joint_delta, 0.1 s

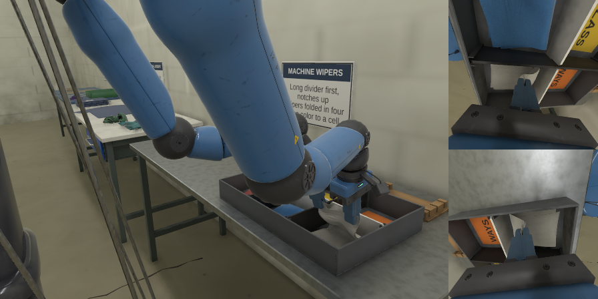R joints -22 26 66 -1 -79 -70, 602 -11 106, 22 8 -97, -98 -2 -22, 3. L joints -8 20 74 13 -79 -83, 600 93 105, 21 -26 -94, 98 2 22, 2. Torso joints 816. Base. Camera -21 -483 512, 47 83 -29, 86 -51 -5

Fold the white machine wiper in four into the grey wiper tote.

R498485507505498503497 L494484507488499506498
